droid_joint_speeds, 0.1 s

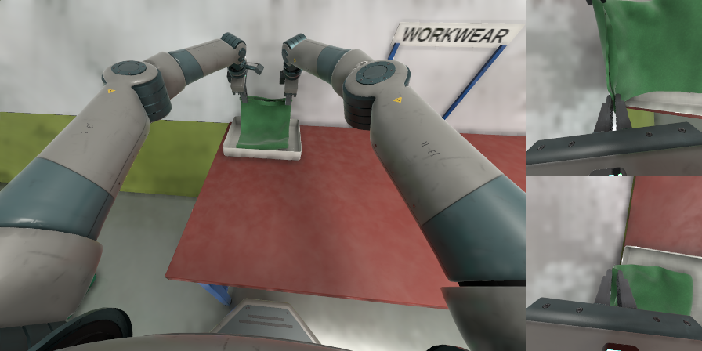R joints 101 -5 -113 27 -82 61 -55, 943 -39 163, 53 -1 -85, -85 1 -53, 12. L joints 98 12 -97 42 83 -64 -58, 943 161 162, 53 -1 -85, -85 1 -53, 7. Torso joints 596. Base. Head 5 47. Camera 138 8 520, 68 6 -73, 8 -100 0

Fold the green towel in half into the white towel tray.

[0.15, 0.13, 0.00, 0.35, 0.00, 0.07, 0.14, 0.95, 0.13, 0.07, -0.08, 0.17, 0.11, -0.08, 0.08, 0.96, 0.000, 0.000, 0.000, 0.00, 0.00, 0.00]
